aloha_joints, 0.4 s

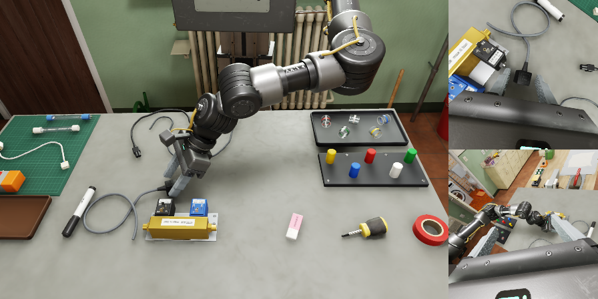R joints 135 45 -72 141 -62 6 -9, 397 -95 472, 57 63 -52, 67 -73 -15, 110. L joints 76 11 -87 83 -50 -18 -89, 599 -72 37, 30 -52 -80, -86 -50 0, 52. Torso joints 782. Camera 1050 184 629, -68 -18 -71, -19 98 -7
[1.322, 0.186, -1.523, 1.453, -0.870, -0.320, -1.550, 0.47, 2.363, 0.777, -1.261, 2.464, -1.089, 0.099, -0.148, 1.00, 0.782]

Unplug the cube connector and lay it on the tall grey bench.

[1.398, 0.226, -1.475, 1.560, -0.971, -0.307, -1.443, 0.47, 2.365, 0.776, -1.260, 2.466, -1.090, 0.100, -0.145, 1.00, 0.782]
